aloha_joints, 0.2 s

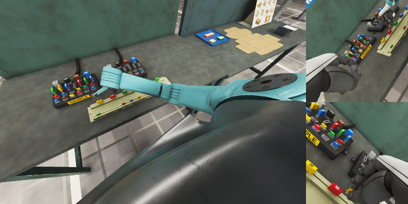R joints 45 14 -48 102 5 -95 56, 534 -91 77, 7 -1 -100, 99 -16 7, 1, tips 15 38 124, 24 52 126, 6 54 125. L joints 78 93 -61 139 85 -63 25, 365 302 238, 0 0 -100, -91 42 0, 0, tips 33 -78 95, 29 -110 121, 6 -40 64. Torso joints 346. Base. Camera 111 -42 528, 43 -33 -84, -61 -80 0
[1.361, 1.623, -1.063, 2.432, 1.476, -1.094, 0.436, 0.00, 0.033, -0.078, 0.095, 0.029, -0.110, 0.121, 0.006, -0.040, 0.064, 0.777, 0.253, -0.840, 1.781, 0.079, -1.654, 0.976, 0.01, 0.015, 0.038, 0.124, 0.024, 0.052, 0.126, 0.006, 0.054, 0.125, 0.346, 0.000, 0.000, 0.000]

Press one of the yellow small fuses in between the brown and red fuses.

[1.361, 1.623, -1.063, 2.432, 1.476, -1.095, 0.436, 0.00, 0.033, -0.078, 0.095, 0.029, -0.109, 0.121, 0.005, -0.040, 0.064, 0.811, 0.318, -0.766, 1.706, 0.156, -1.562, 0.895, 0.00, 0.016, 0.051, 0.120, 0.022, 0.046, 0.123, 0.006, 0.049, 0.122, 0.346, 0.000, 0.000, 0.000]
